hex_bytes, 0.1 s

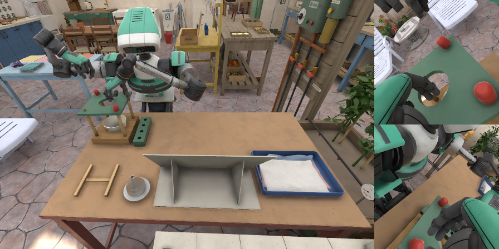R -536 371 875, 0 100 1, 99 0 16, 14, tips 15 32 125, 23 61 125, 6 62 126, -10 40 66, -22 39 60. L -366 462 792, -1 100 0, 100 1 -3, 75, tips 15 -3 125, 24 -92 126, 6 -93 126, -10 -40 66, -21 -39 60. Base. Camera 696, -2 63 77, 100 3 0

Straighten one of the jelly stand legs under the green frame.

800800800800800800DAE8008008008008008008008008008008008008008008007FE8008447FC80D7F235C7F88867FD8057B67F98007BE8078007F580E7FE7F580F800800800
